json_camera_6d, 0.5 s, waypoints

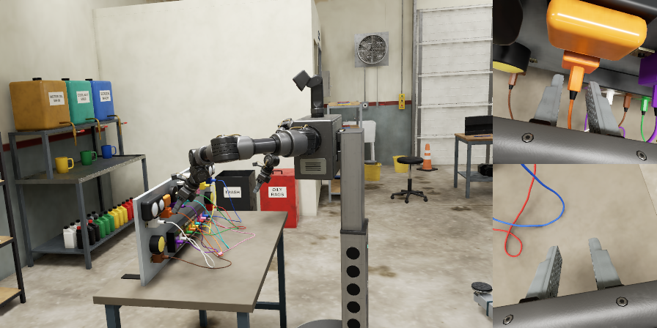R 59 157 2565, -42 85 31, 30 -18 93, 33. L -317 204 1942, -53 81 26, 20 -18 96, 27. Base. Camera 1584, -5 -98 -17
{"right": {"position": [0.059, 0.157, 2.565], "rotation": [-0.853, -0.489, 0.182, 0.305, -0.184, 0.935], "gripper": 0.033}, "left": {"position": [-0.317, 0.204, 1.942], "rotation": [-0.824, -0.563, 0.064, 0.198, -0.181, 0.963], "gripper": 0.027}, "base": [0.000, 0.000, 0.000]}

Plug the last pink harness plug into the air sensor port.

{"right": {"position": [0.043, 0.214, 2.443], "rotation": [-0.923, -0.356, -0.145, -0.084, -0.180, 0.980], "gripper": 0.033}, "left": {"position": [-0.207, 0.179, 1.901], "rotation": [-0.872, -0.489, -0.023, 0.084, -0.194, 0.977], "gripper": 0.033}, "base": [0.000, 0.000, 0.000]}
